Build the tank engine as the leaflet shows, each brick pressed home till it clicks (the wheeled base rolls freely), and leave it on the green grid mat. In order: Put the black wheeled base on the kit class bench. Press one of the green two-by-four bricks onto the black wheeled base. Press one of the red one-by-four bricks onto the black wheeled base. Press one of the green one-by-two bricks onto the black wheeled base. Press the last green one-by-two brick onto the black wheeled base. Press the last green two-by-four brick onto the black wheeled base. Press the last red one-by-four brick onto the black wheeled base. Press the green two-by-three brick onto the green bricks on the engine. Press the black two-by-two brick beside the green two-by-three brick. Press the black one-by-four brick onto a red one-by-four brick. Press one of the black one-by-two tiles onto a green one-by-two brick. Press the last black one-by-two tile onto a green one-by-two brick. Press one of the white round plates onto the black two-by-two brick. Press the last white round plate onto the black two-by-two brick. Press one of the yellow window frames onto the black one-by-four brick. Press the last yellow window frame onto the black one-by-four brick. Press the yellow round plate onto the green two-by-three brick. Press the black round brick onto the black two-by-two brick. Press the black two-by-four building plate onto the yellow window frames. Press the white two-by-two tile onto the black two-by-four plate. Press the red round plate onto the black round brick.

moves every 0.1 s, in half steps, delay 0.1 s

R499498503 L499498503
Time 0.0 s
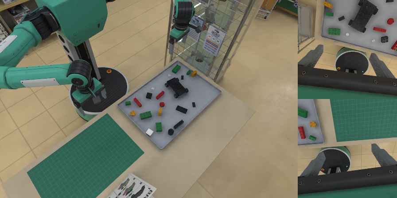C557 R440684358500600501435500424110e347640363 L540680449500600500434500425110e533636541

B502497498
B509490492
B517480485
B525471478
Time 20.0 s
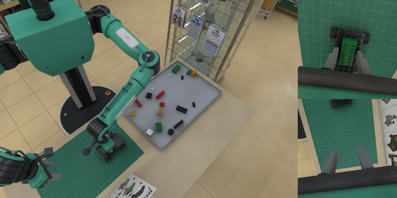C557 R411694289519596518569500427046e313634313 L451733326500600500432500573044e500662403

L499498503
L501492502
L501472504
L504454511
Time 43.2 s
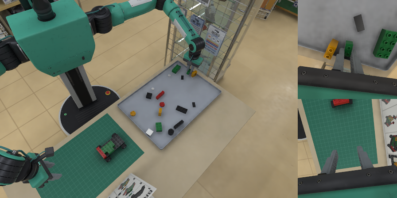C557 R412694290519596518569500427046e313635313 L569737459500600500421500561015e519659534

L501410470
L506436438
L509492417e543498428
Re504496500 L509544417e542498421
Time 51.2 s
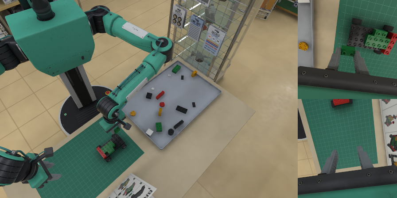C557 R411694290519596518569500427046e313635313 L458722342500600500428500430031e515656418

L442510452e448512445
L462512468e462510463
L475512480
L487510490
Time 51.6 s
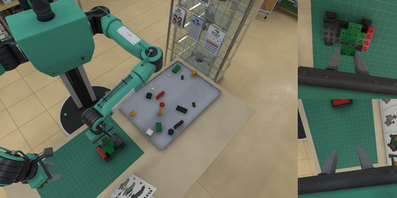C557 R411694289519596518569500427046e313635313 L446724332500600500428500431031e504658405

L496508500
L503504501
hold
L501498504
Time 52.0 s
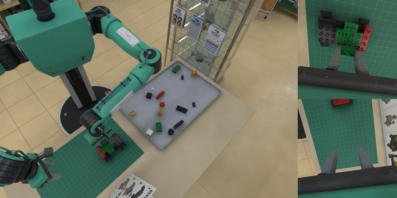C557 R411694289519596518569500427046e313635313 L445726331500600500428500431031e502659404

hold
hold
L501498502
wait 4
L501498504
hold
L501498504
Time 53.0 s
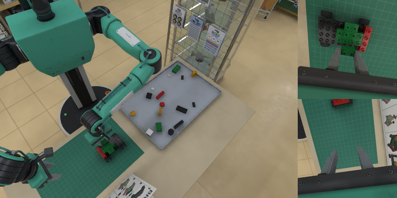C557 R411694289519596518569500427046e313635313 L446726331500600500428500431031e502659404

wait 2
L501504504500502500500
L501512504
L501516504
L501518502
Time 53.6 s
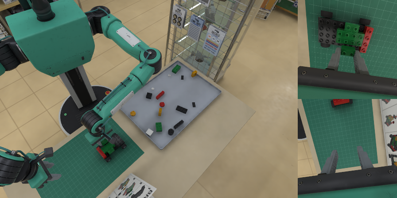C557 R411694289519596518569500427046e313635313 L446728332500600500427500432031e502660404

L503518501
L503512501
L501508502
L501506502
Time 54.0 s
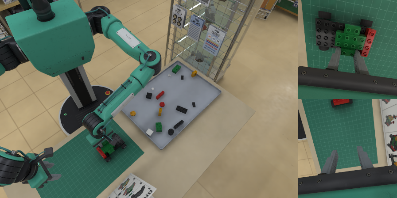C557 R411694289519596518569500427046e313635313 L446731331500600500427500432031e502662404

L501506502
L501506504
L501510504
L501512502
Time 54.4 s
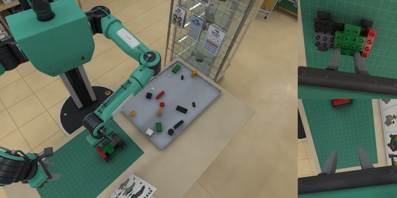C557 R411693290519596518569500427046e313635313 L446733331500600500427500432031e502663404

hold
hold
L501504504
L501500504
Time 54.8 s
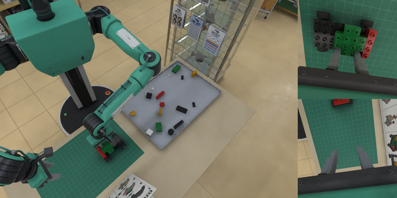C557 R411694290519596518569500427046e313635313 L446733331500600500427500432031e502663404

hold
hold
L501498504500500500510
L501498504500500500507
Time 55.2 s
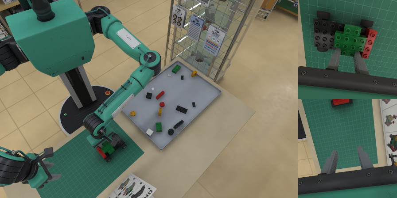C557 R411694289519596518569500427046e313635313 L446733331500600500427500432031e502663404

hold
L499498503
L499494503
L501476502
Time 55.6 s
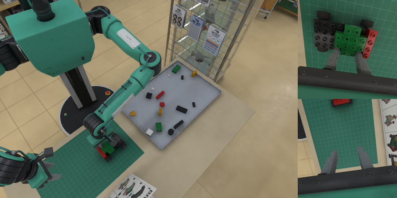C557 R411694289519596518569500427046e313635313 L446733331500600500427500432038e502663404

L505458509e506472504
L531456542500498500500
L558466578
L575480599500498500500
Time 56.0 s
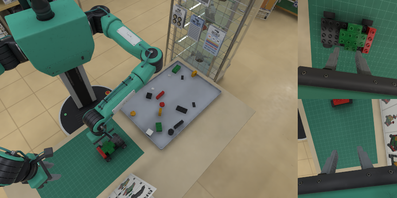C557 R411694289520596518569500427046e313634313 L449726335500600500427500431038e506658407

L581488604500496500540e577492599
L580494606500496500500e569492606
L581496608500496500500e563496613
L581496608503496501500e558498621
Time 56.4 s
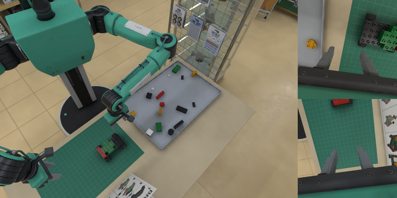C557 R412694290519596518569500427046e313635313 L465723357500600499429500429072e523656429

L581496608503496501500e546496624
L583500607502496499500e539500628
L583498607502496499500e529502635
L581498608500494500500e520500638
